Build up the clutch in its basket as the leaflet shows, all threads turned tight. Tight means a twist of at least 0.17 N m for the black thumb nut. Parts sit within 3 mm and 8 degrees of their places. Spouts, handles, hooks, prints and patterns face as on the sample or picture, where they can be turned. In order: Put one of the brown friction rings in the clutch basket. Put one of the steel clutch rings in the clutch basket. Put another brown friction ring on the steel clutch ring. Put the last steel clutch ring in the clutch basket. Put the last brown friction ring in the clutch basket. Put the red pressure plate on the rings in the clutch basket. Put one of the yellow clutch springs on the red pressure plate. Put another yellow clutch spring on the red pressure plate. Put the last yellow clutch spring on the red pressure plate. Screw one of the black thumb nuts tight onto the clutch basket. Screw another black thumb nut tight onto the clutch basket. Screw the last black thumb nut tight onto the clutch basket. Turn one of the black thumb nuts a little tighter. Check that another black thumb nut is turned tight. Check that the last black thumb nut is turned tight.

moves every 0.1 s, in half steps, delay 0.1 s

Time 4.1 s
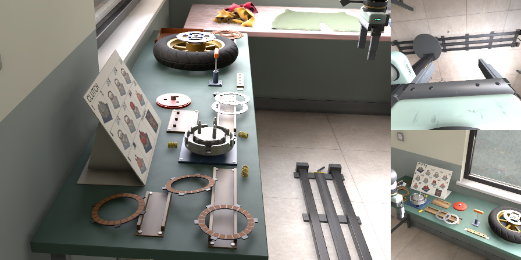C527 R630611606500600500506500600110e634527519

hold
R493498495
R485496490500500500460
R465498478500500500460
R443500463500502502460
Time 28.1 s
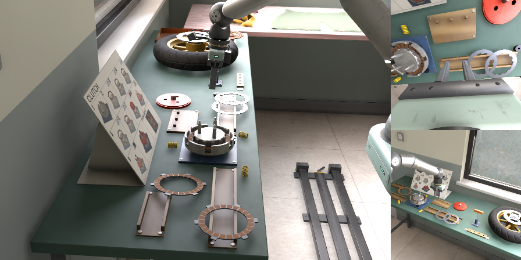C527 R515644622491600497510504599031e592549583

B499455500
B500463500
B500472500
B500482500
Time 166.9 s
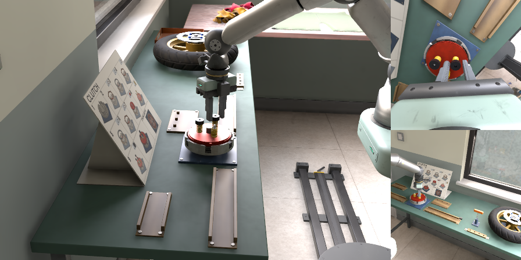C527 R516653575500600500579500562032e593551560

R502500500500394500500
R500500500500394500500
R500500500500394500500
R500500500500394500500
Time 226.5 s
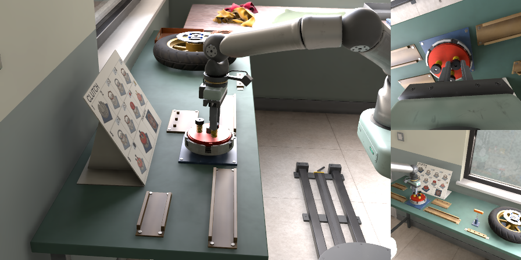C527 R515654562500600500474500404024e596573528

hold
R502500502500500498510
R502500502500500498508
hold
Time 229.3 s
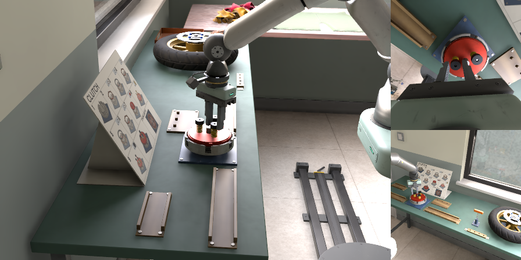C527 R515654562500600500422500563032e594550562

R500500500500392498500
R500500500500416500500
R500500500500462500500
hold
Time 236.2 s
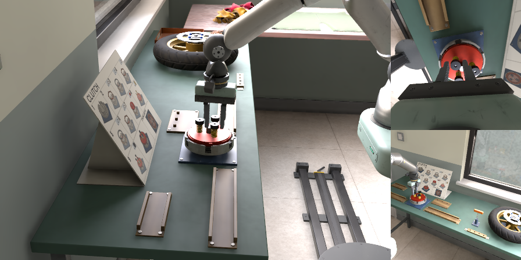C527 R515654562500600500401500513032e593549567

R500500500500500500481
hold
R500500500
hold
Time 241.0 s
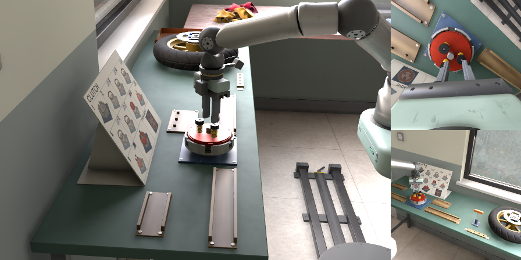C527 R511649565500600500565500424032e594567535

R481500511500398500500
R481500513500398500500
R481502513500398500500e484492532
R481504513500398500500e484496530
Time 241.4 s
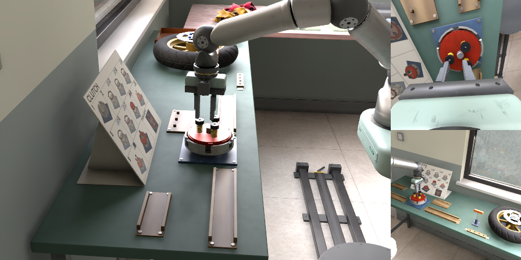C527 R507649568500600500600500493032e591563544

R483508510500400500500e484498530
R489514508500410500500
R494518503500426500500
R498518500500448500500
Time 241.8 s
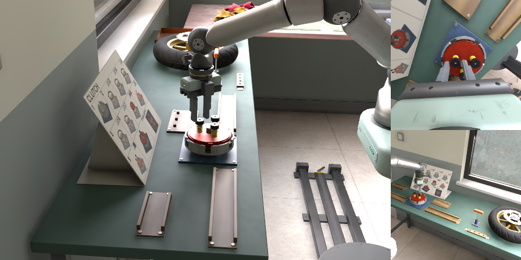C527 R504651570500600500580500561032e588562550

R500514500500470500482
R500506500500486500500
R500502500
hold
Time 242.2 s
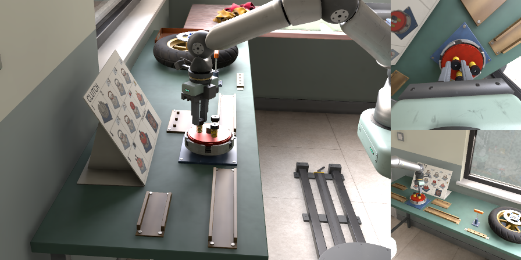C527 R504654570500600500565500576024e587562553

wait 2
R500502500500528500500
R500502500500556500500
R500502500500572500500
R500502500500580500500e501516476
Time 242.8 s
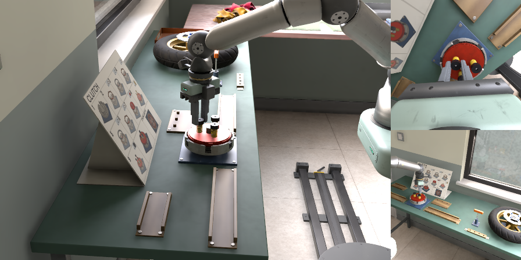C527 R504654570500600500579500561024e587563551

R500502500500582500500
R500502500500584500500
R500500500500586500500
R500500500500584500500e501520476
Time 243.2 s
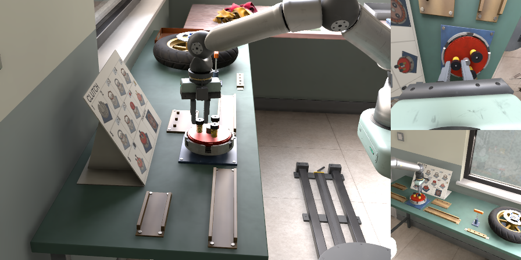C527 R504654570500600500600500504025e587566547

R500500500500582500500
R500500500500582500500
R500500502500576500500
R500502500500564500500
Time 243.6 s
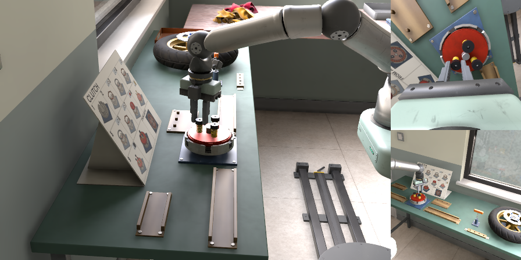C527 R504654570500600500583500445025e587570542

R498502500500536502500
R500502500500514500500
hold
hold
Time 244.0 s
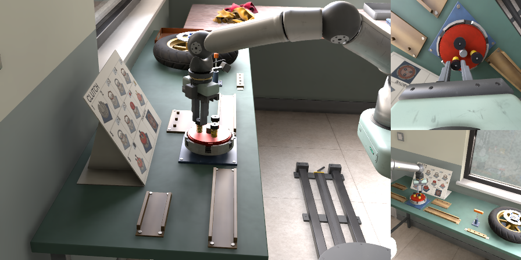C527 R504654569500600500564500423024e587571541

R500500500500502500510
R500500500500502500508
hold
hold
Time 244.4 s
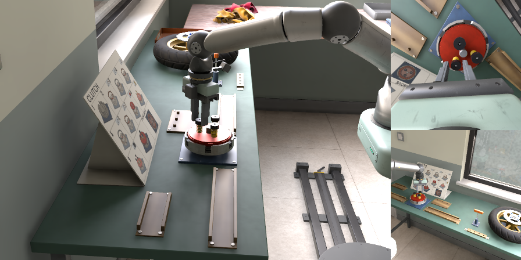C527 R504654570500600500563500423032e587571541

hold
R500494500500492500500
R500486502500480500500
R504480503500462500500
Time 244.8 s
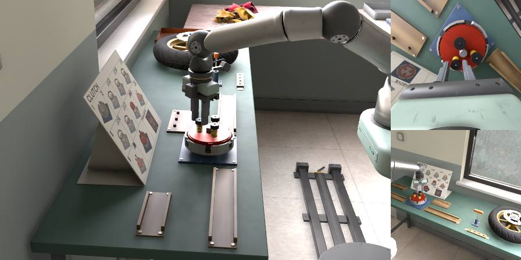C527 R504653570500600500567500425032e587571541

R509480505500444500500e511478507
R517484508500424500500e513472508
R524492511500408500500
R528498514500402500500
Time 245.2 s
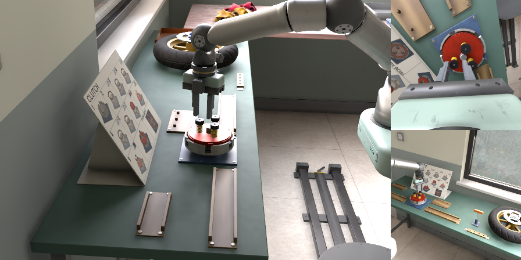C527 R507649571500600500594500466032e589566543

R528500514500400500500
R528502514500400500500
R528504514500404500500
R521512509500418500500e509482519
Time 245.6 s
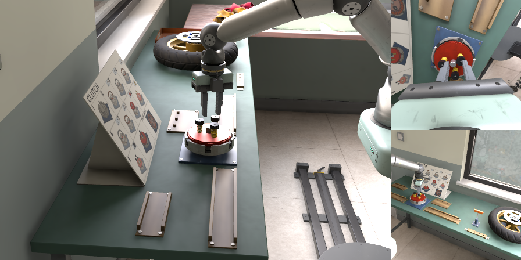C527 R513649574499600500591501541032e593557549

R513520506502434500500e500494512
R504520501502456498500e495500511
R502516502500474498482e493502507
R500510500500488500500
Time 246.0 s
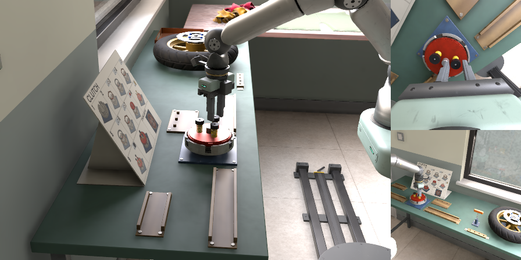C527 R516653575500600500565500576031e594554553

hold
hold
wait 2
R500504500500528500500
R500504500500556500500
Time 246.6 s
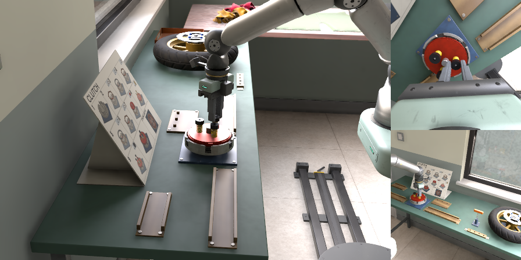C527 R516653575500600500565500576023e594554554

R500504500500572500500
R500504500500582500500
R500504500500586500500
R500504500500588500500e498522470
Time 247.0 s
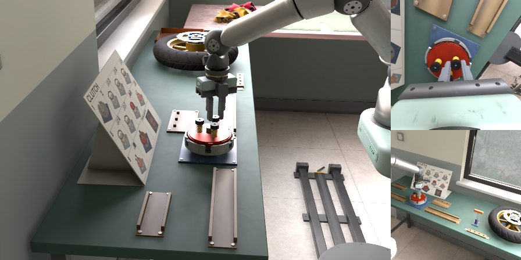C527 R516653575500600500595500533025e593556550

R500504500500586500500
R500502500500584500500
R500502500500586500500
R500502500500586500500e498526472
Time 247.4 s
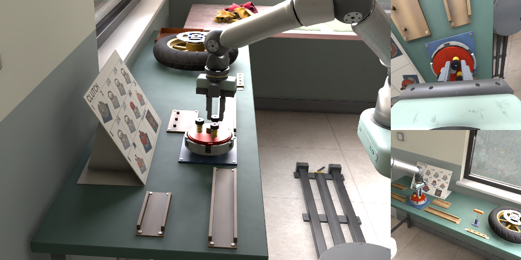C527 R516654575500600500596500470025e593560544

R500502498500578500500
R498502498500566500500
R498502500500540502500
hold
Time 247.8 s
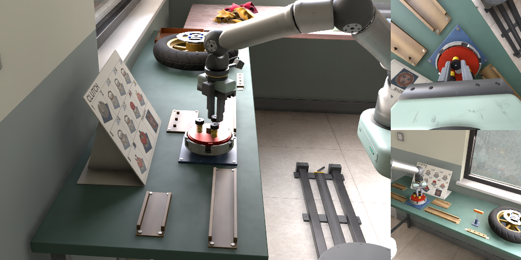C527 R516654575500600500569500427024e593565539

hold
R500502502500504500510
R500502502500504500508
R500500500500500500500
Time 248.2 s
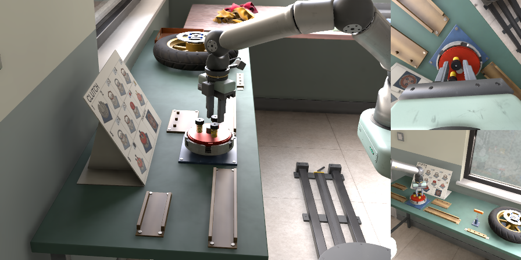C527 R516654575500600500566500425034e593565539

R500492498500492500500
R500484498500482500500
R499480496500462500500
R499480490500442500500
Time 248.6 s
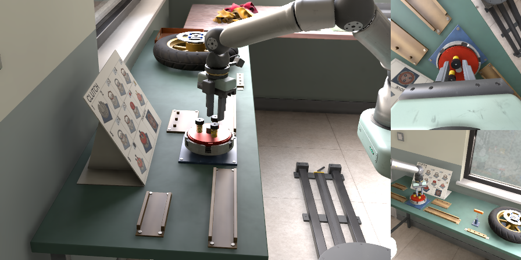C527 R516652575500600500574500433032e593564540

R500484482500424500500e509482509
R498492472500410500500
R498498468500402500500
R498500468500400500500
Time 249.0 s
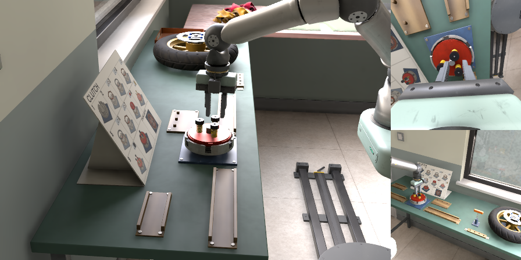C527 R515649570500600500599500488032e595559542

R498502468500400500500
R498504470500404500500
R499512478500418500500e497496510
R498520486500434500500
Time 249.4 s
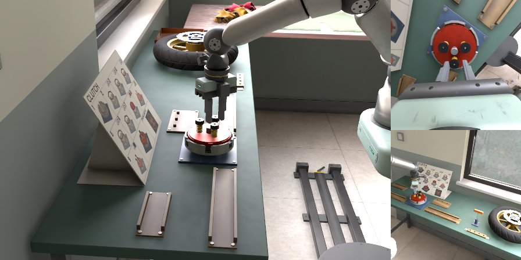C527 R515650564500600500581500559032e596555547

R501522494500454500500
R500516500500474500482
R500508500500490500500
hold
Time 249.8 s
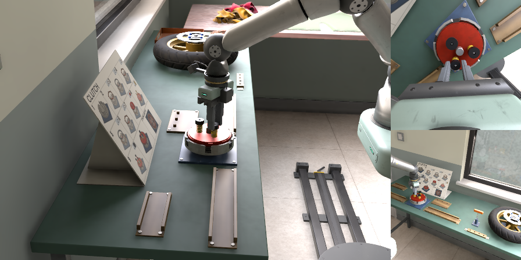C527 R515654562500600500559500580024e595555548

hold
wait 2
R502502500500526500500
R502502500500556500500
R500502502500572500500
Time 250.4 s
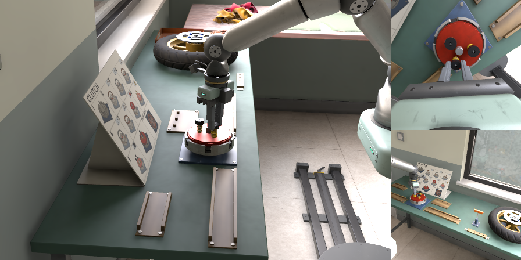C527 R515654562499600500570501572024e595556548

R500502502500580500500
R500502502500584500500e500520470
R500502502500586500500
R500502500500586500500
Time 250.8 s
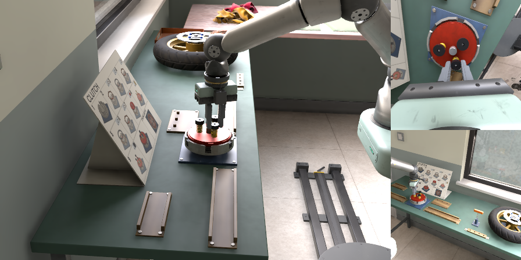C527 R515654562500600500598500521025e596559543

R500502500500584500500
R500502500500582500500
R500502500500582500500e501524474
R500502500500578500500
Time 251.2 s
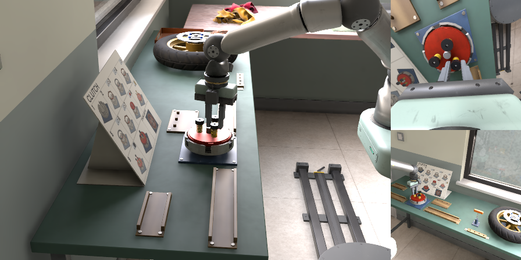C527 R515654562500600500591500460025e596562538

R500502500500564500500
R500502500500538500500
hold
hold
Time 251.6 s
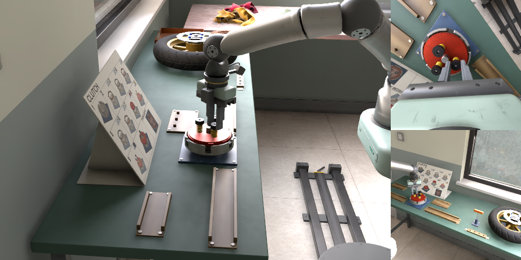C527 R515654562500600500569500428024e596566534

R498502500500500500510
R498502500500500500509
hold
hold
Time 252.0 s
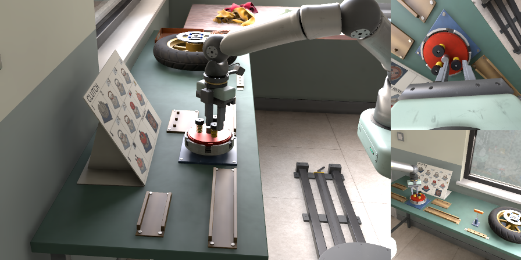C527 R515654562500600500569500428032e596566534

R500496500
R500486500
R502470500500500500540
R506446501500500500540
R512424502500500500540
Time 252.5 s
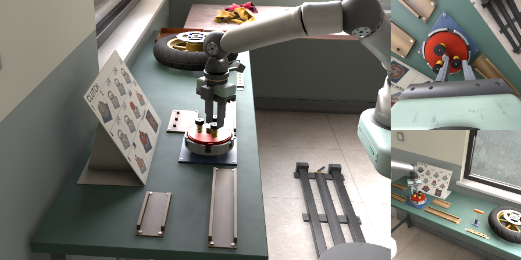C527 R515651562500600500569500428044e596565535

R523416505500500500538e537460503
R531422504
R529444504
R519468504
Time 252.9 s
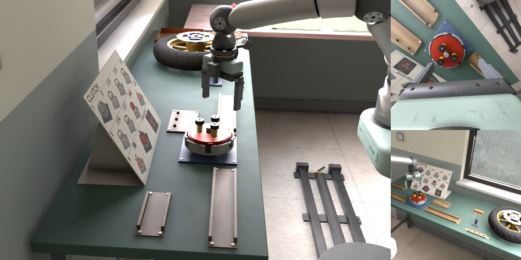C527 R520633563500600500569500428110e604556536

R508486501
hold
hold
hold
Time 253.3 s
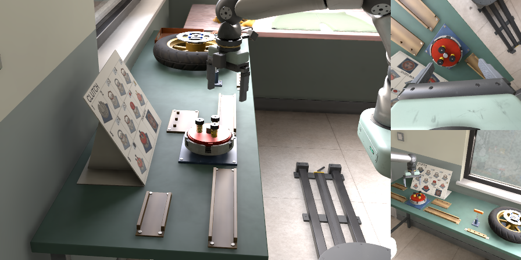C527 R522629564500600500569500428110e607553537

hold
hold
hold
hold
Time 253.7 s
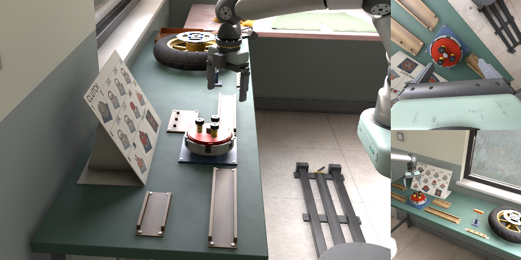C527 R522629564500600500569500428110e607553537

hold
hold
hold
hold
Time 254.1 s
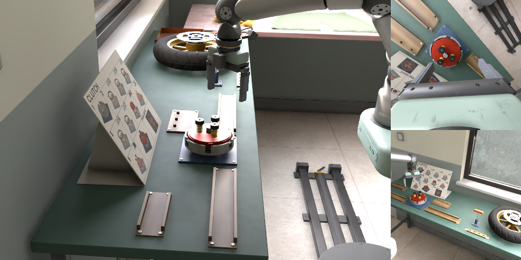C527 R522629564500600500569500428110e607553537

done
